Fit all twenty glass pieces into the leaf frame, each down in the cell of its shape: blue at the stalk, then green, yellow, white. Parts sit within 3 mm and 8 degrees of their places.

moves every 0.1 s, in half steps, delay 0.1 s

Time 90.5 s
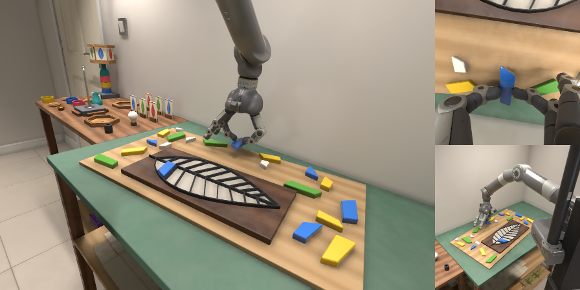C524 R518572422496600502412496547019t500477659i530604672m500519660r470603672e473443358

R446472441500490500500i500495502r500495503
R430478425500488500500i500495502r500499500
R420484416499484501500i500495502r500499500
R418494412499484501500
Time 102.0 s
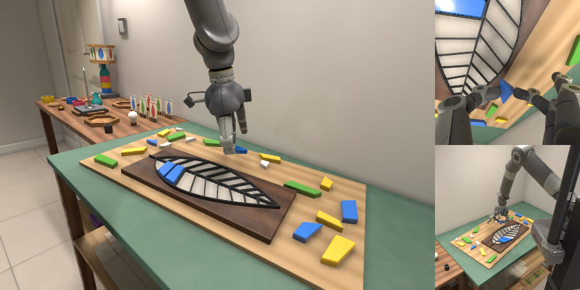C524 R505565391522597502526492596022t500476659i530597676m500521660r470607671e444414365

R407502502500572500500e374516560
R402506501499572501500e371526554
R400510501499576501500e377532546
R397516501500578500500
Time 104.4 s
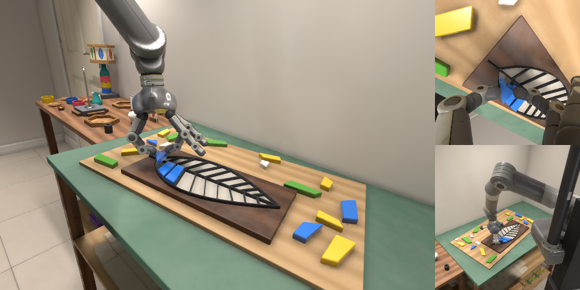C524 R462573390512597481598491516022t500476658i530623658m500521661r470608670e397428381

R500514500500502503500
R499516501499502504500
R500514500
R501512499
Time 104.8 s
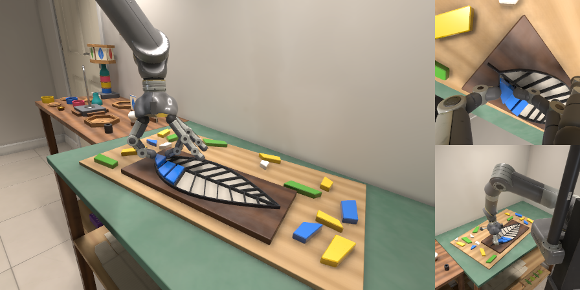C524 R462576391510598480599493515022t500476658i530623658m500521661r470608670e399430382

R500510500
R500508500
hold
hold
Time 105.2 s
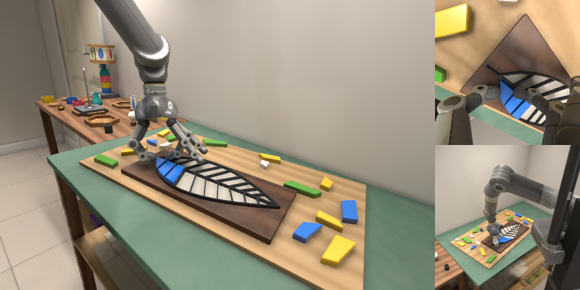C524 R462578391510598480599493515022t500476658i530623658m500521661r470608670e400432383

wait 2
Rt500510494i500503498m500484492
Rt500504498i500501499m500494497r500501499
Rt500499500i500499501m500501500r500501500
Rt500498500i500499501m500502500
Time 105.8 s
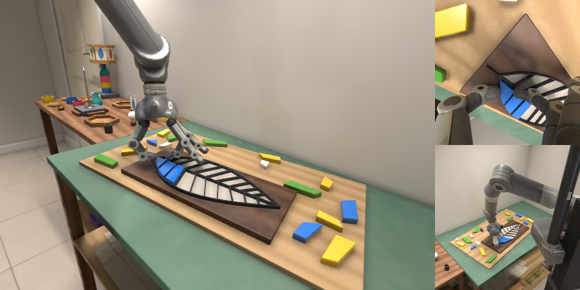C524 R462578391510598481599493515022t500476658i530624658m500521661r470606671e400432383

Rt500496500i500502498m500504500r500502499
Ri500501499m500504500r500504497
Ri500501499r500503498
Ri500502498
hold
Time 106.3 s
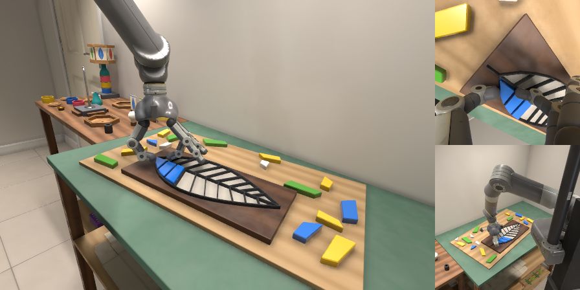C524 R462578391510598481599493515029t500473658i530622660m500525661r470610669e400432383

R500492500
R501482499i500503497
R510474495500502500500r500506496
R525468491503504500500i500504496m500500499r500510493
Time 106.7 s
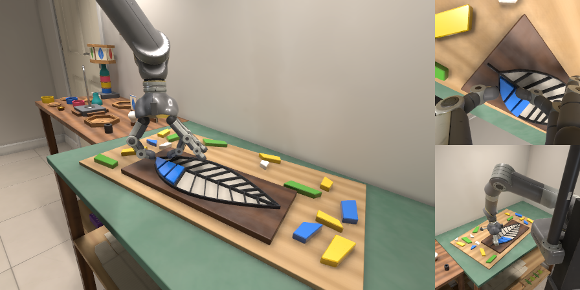C524 R463576390510598481599493515030t500472658i530621660m500525661r470611668e399431382

R553466482503506500500t500501500m500499499r500510492
R576466473504510501500r500507494e552482492
R595470466504514501500i500503497r500505496
R606476460504516501500r500505496
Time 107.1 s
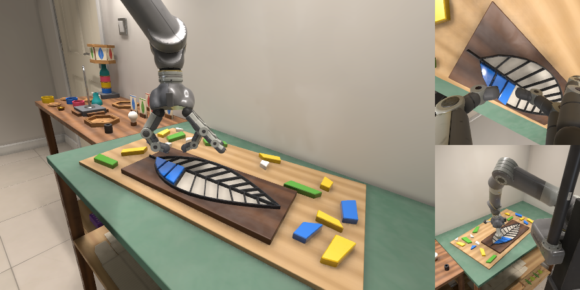C524 R476568386508598483599493509029t500473658i530621660m500525660r470620662e407426380

R613486459507516501500r500504496
R613496459507516501500i500503497
R613500459506514500500r500503497
R612500460506514500500
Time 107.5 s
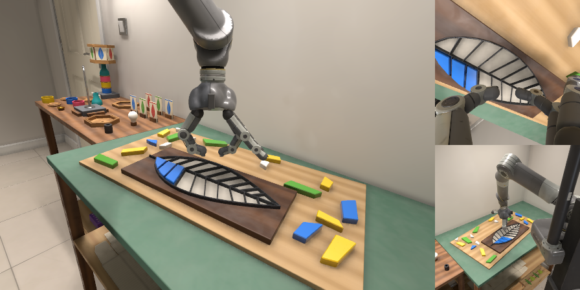C524 R501566377505599486600494496029t500473658i530620661m500525660r470621660e427425377

R612500460506516500500i500503497e583526479
R612498460507516498500e580530477
R612500460507516498500i500503497r500504496
R613500459507516498500i500503497
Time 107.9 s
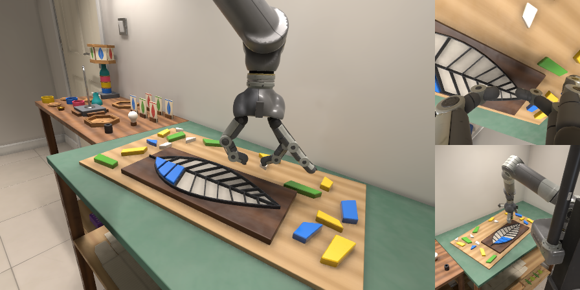C524 R526566368503599490599495484029t500473658i530618663m500525660r470622659e447431372

R612502457507516498500i500503497
R611504459507516498500r500503498
R611508462507514496500i500505496
R611514462507514496500
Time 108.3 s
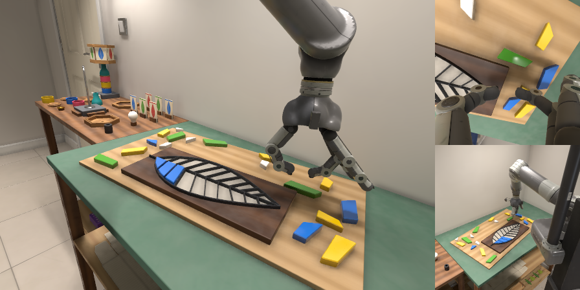C524 R551567359502600494596496472028t500473658i530616665m500525660r470623658e466440363

R601520463506514497500i500506495
R588524468506512497500i500505496
R562520479506508497500i500505496
R536514488503506497500
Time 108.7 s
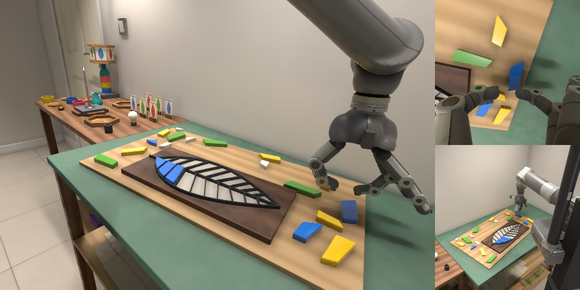C524 R573572351503600498592496462028t500473658i530623659m500525660r470625657e484457348

R517508497
R504504501501500499500
R500500500i500502498
hold
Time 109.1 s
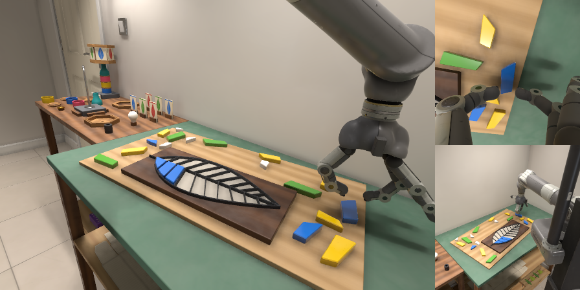C524 R575573351503600498592496461028t500473658i530623659m500525660r470625657e485459346

hold
hold
R500500503i500503497
hold
hold
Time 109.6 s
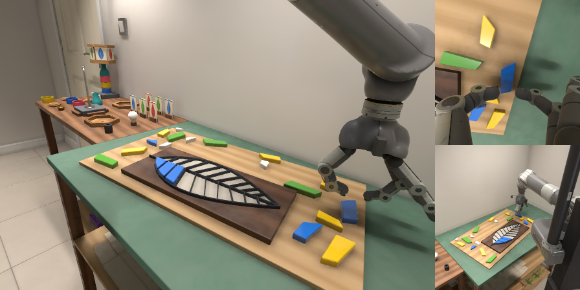C524 R576573351504600499592496461028t500473658i530623659m500525660r470625657e485459346

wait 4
R500508500
R500516500
R501522501
R503524503500502497500e499522504
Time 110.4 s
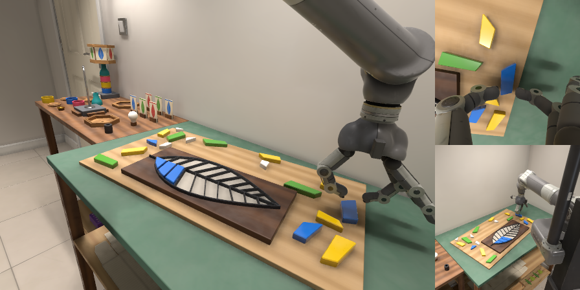C524 R576575351504600498592496461028t500473658i530622659m500525660r470625657e485460346

R500526500
R499528499500500500500
R501522499
R501516499
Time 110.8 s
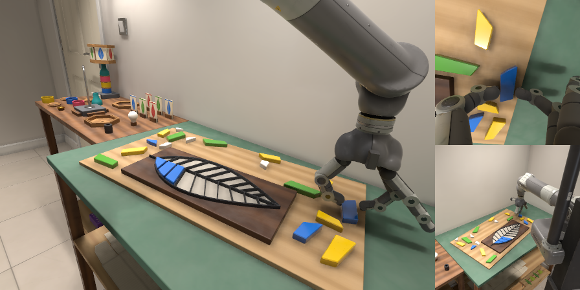C524 R576580351504600498592495460028t500473658i530622659m500525660r470625657e486465346

hold
hold
R500500500
hold
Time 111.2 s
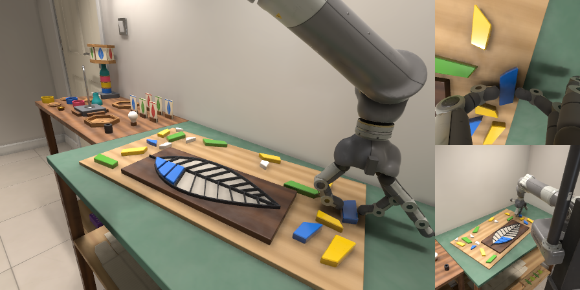C524 R576582351504600498592495460028t500473658i530622659m500525660r470625657e486467345

Rt500504500i500502498m500496500
Rt500505500m500495500
Rm500495500
Rt500499500i500503497m500499500
Rt500503498i500502499m500492496r500497503
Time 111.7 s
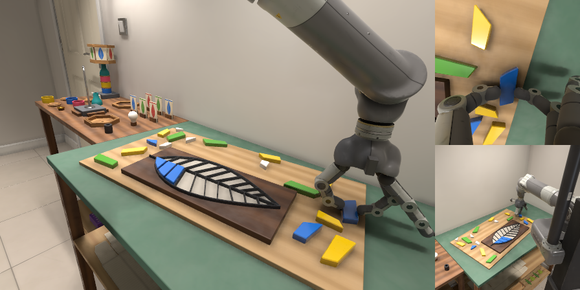C524 R576582351504600498592495460023t500476659i530621660m500522661r470625657e486467345

Rt500508495i500498502m500485492r500493506
R500498500t500511494i500494505m500481489r500493506
R500492500i500492506r500492506
R500484500t500512493i500492506m500480489r500492506
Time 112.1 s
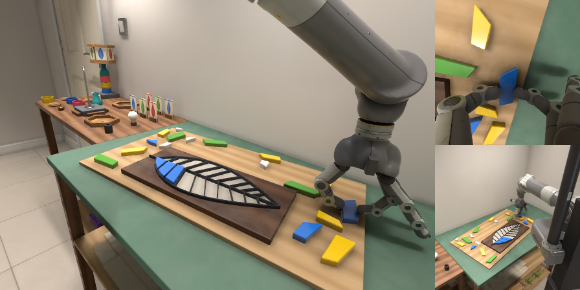C524 R576582351504600498592495460023t500475658i530618663m500522660r470618662e486467345

R500470500t500513493i500492505r500492506
R497462500i500492505r500492505
R487458505500502500500i500492505r500492505
R475460512500504500500i500492505r500492505
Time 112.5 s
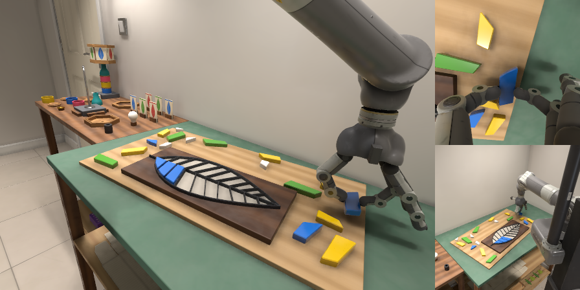C524 R575574351505600499591495460023t500475659i530607670m500522660r470607670e484459348

R451464523500506500500i500493504r500492505
R429472532499510501500
R411472539499512501500e432446563
R399474545499514501500i500497501
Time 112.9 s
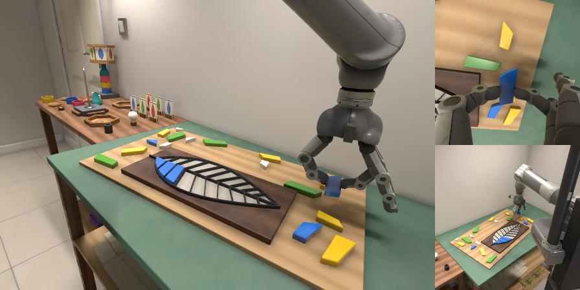C524 R563568357505600499589495454023t500475659i530600674m500522660r470600675e477449355

R395484547499514501500
R394494545499514501500i500497501
R395500544499514501500i500497501
R395500547499514501500
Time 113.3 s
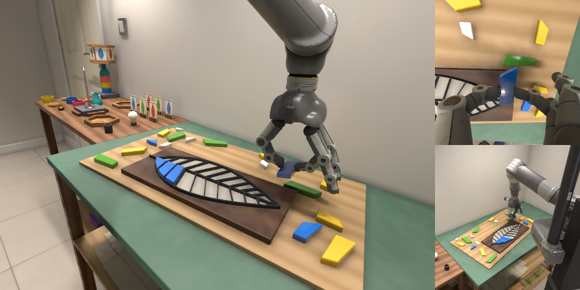C524 R540565367505600498583495445023t500475659i530597675m500522660r470599675e460438367

R395500547499514501500
R397500545500514503500e419482533
R395502544500514503500
R397506545500514500500
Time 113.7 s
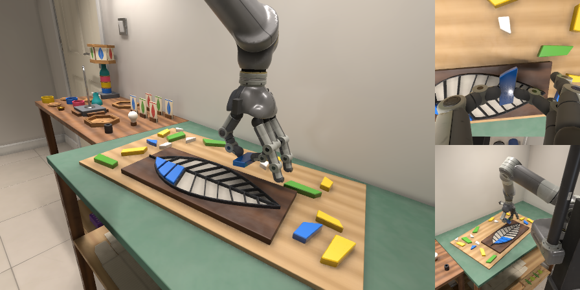C524 R516566377504600497577495436023t500475659i530595676m500522660r470599675e441432375

R397512545500514500500
R398518544499514501500
R408522539499512501500
R420524535501510501500
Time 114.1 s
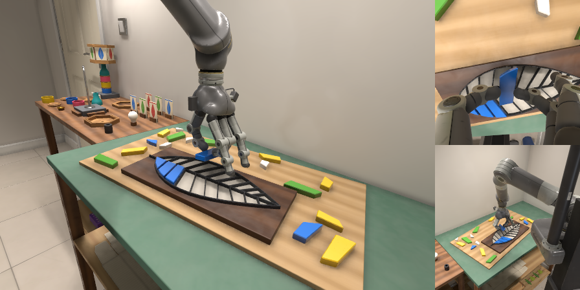C524 R493569387504600496569495428023t500475659i530595676m500522660r470599675e423430380

R444520524501508501500e458514510
R468514514
R486508506499502501500
R496502502
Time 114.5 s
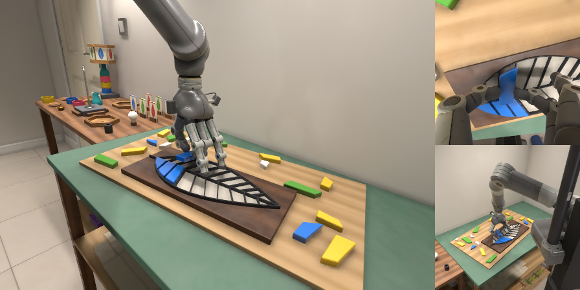C524 R482573392503600496565495424023t500475659i530595676m500522660r470599675e412433383

hold
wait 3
Ri500512494m500480490r500509495
Rr500511493
Ri500511494r500511493
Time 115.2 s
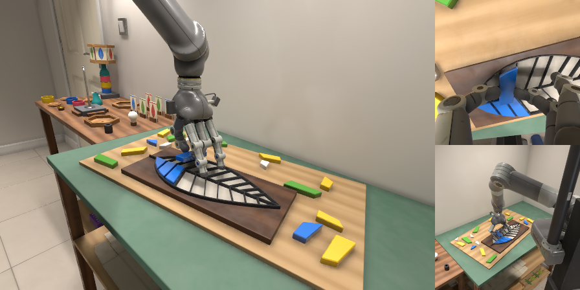C524 R482573392503600496565495424023t500475659i530601673m500521660r470604673e412433383

Ri500511493r500511493
Ri500511493r500511492
Ri500511492r500509493
Ri500510492r500507494
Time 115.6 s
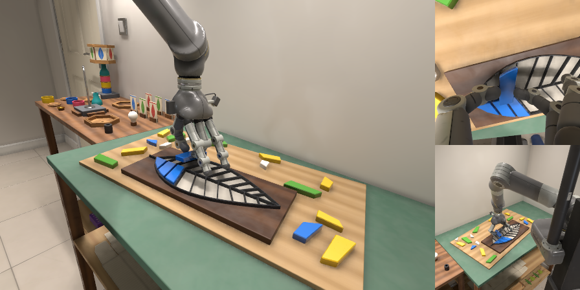C524 R482573392503600496565495424023t500475659i530613666m500521661r470616665e412433383

Ri500509492r500507494
hold
hold
hold
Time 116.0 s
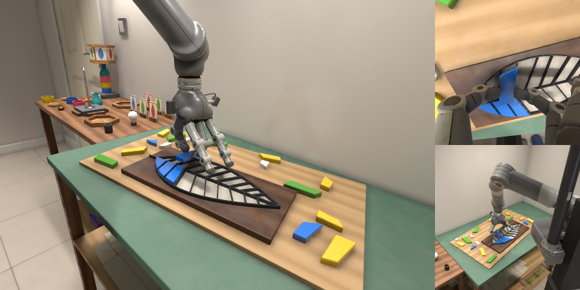C524 R482573392503600496565495424023t500475659i530624657m500521661r470625657e412433383

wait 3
R501504499
R501510499
R501516499
R501518499
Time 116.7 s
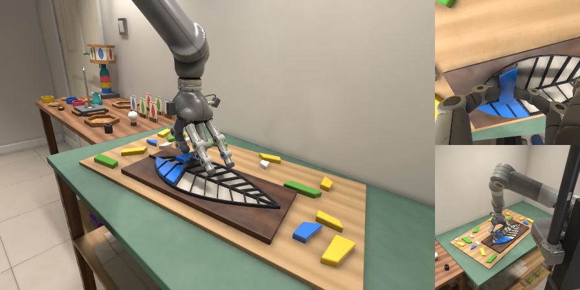C524 R483575392503600496565495424023t500475659i530625656m500521661r470626656e413435383

R501516499
R500512500
R499508499
R499508499
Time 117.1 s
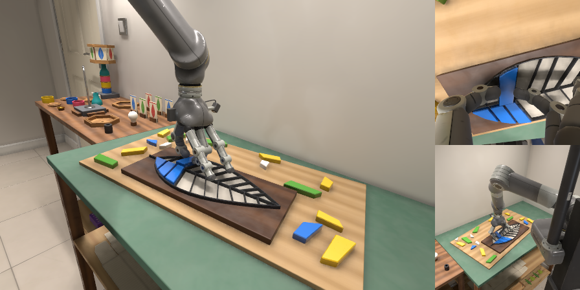C524 R483578392503600496565495424023t500475659i530625656m500521661r470626656e414436384

hold
hold
Rt500510495i500501500m500485493r500501499
Rt500503499m500494498
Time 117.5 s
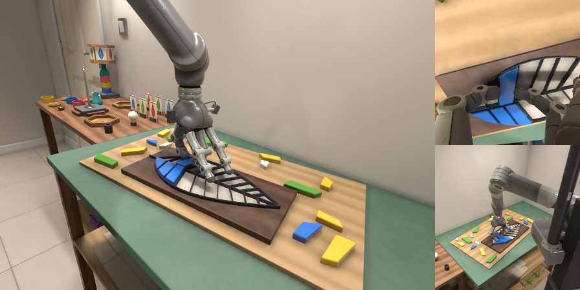C524 R483579392503600496565495424023t500476658i530626656m500522661r470626656e414437384

Rt500499500m500501500r500499500
Rt500498500i500499501m500502500
Rt500496500m500504500r500501499
Rt500497500m500503500
hold
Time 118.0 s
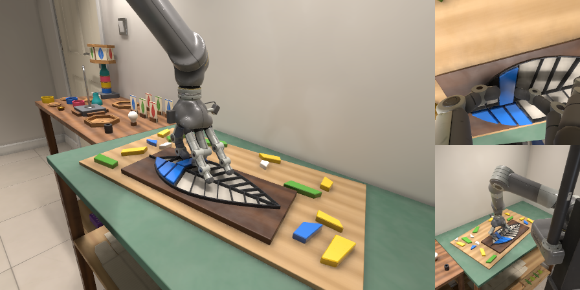C524 R483579391503600496565495424027t500474658i530626656m500524661r470622660e414437384

Rt500498500r500503497
hold
R500492500t500499500
R503482497t500501500
R510472490m500500499
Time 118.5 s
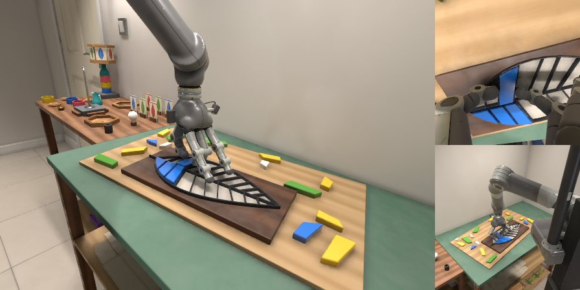C524 R483578391503600496565495424030t500472658i530626656m500525661r470622659e414437384

R519468483i500499501
R537466466501498501500t500501500
R554466449
R570476434501498501500e562480481
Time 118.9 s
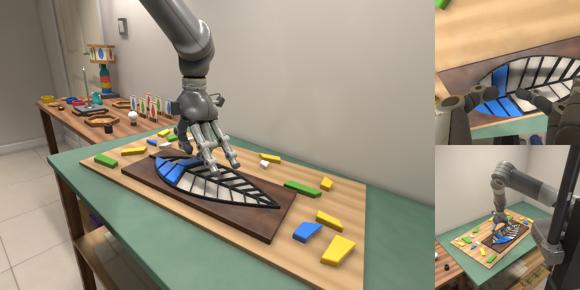C524 R487571387503600497566496425029t500473658i530625657m500525660r470622659e417431382

R577486430501496501500e573492481
R579494426501496501500e580498477
R580498424
R580500424501498501500
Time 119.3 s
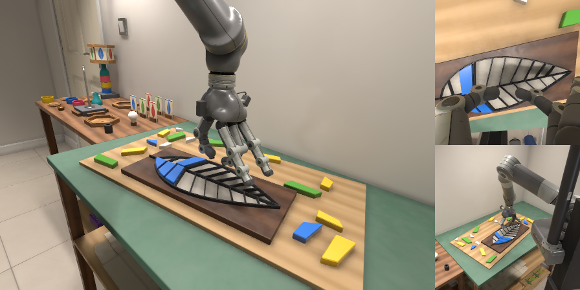C524 R506568370502600498568498427029t500473658i530625657m500525660r470622659e438428375

R579500426501496501500
R579502426
R579504426500496500500e573518464
R579508426e573522461
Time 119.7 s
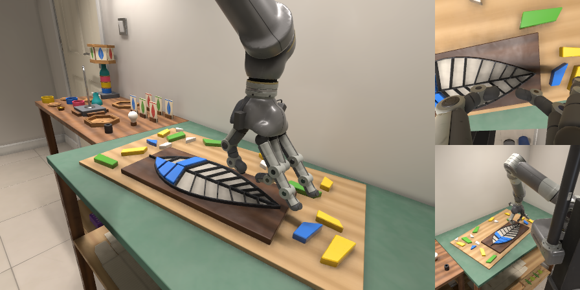C524 R521568355501600499569499428029t500473658i530625657m500525660r470622659e452430369

R579512429503498500500e572528458
R570516434503496500500
R559518443
R541516462
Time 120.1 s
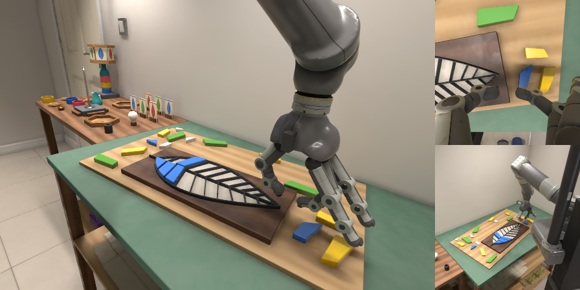C524 R538571340500600500572500430029t500473658i530625657m500525660r470622659e468436360

R525510477
R511504488
hold
hold
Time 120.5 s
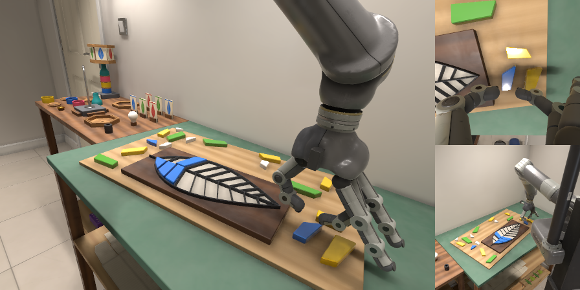C524 R545573334500600500572500430029t500473658i530625657m500525660r470622659e474439356

hold
hold
R500500500
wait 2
R500506500
R501514501
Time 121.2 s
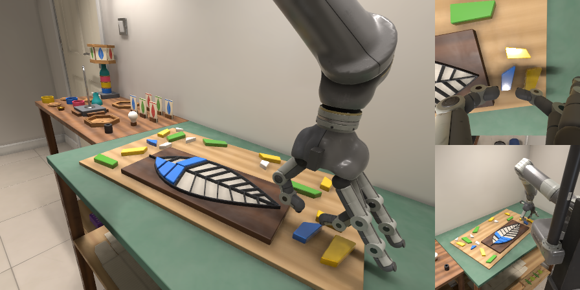C524 R545573334500600500572500430029t500473658i530625657m500525660r470622659e474440356

R501520501500498500500
R501524501
R501526501
R500526503
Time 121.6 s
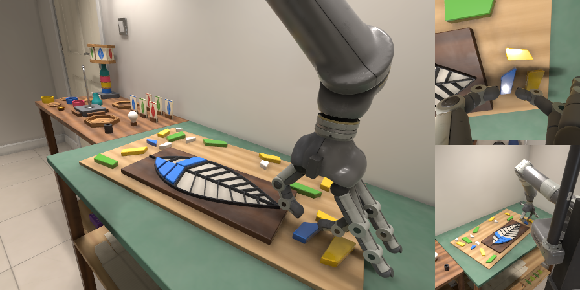C524 R545577334500600500572500431029t500473658i530625657m500525660r470622659e475442355

R499520501500500500500
R499514499
hold
hold
